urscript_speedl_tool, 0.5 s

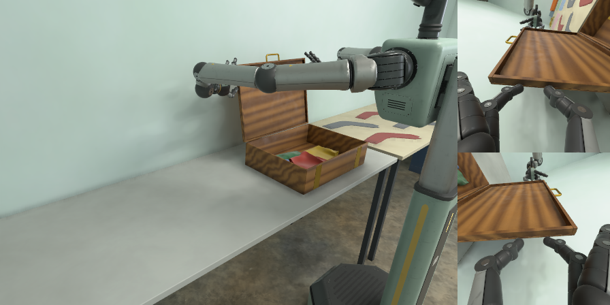R 454 281 1781, -92 6 -38, -13 -98 16, 32, tips 0 -26 145, 23 102 129, 0 24 146, -23 103 129. L 33 283 1433, 54 6 84, 14 98 -16, 33, tips 0 26 145, 23 -102 129, 0 -25 146, -23 -98 134. Base. Camera 684, 1 41 91, 100 -2 0

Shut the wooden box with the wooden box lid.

speedl(in_tool([0.003, 0.000, 0.009, 0.00, 0.00, 0.00]), a=5) # right
rq_move(190) # right
set_thumb([0.000, 0.000, 0.000]) # right
set_index([0.000, 0.000, 0.000]) # right
set_middle([0.000, 0.000, 0.000]) # right
set_ring([0.000, 0.000, 0.000]) # right
speedl(in_tool([0.003, -0.001, 0.006, 0.00, 0.00, 0.00]), a=5) # left
rq_move(188) # left
set_thumb([0.000, 0.000, 0.000]) # left
set_index([0.000, 0.000, 0.000]) # left
set_middle([0.000, 0.000, 0.000]) # left
set_ring([0.000, 0.000, 0.000]) # left
set_base([0.000, 0.000, 0.000])
